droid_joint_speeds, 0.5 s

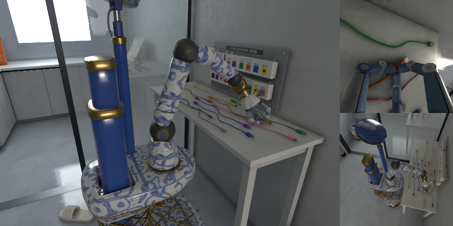R joints 21 11 28 113 -53 48 152, 538 -97 7, 38 -49 -79, -45 -84 30, 8, tips 0 -11 133, 11 6 133, -10 7 133. Torso joints 262. Base. Camera -236 -756 443, 37 84 -39, 91 -40 -1

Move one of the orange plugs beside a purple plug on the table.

[0.01, -0.03, 0.01, -0.03, 0.06, 0.03, -0.07, 1.00, 0.000, 0.005, -0.005, -0.001, -0.002, -0.005, 0.008, -0.005, -0.007, 0.000, 0.000, 0.000, 0.000]
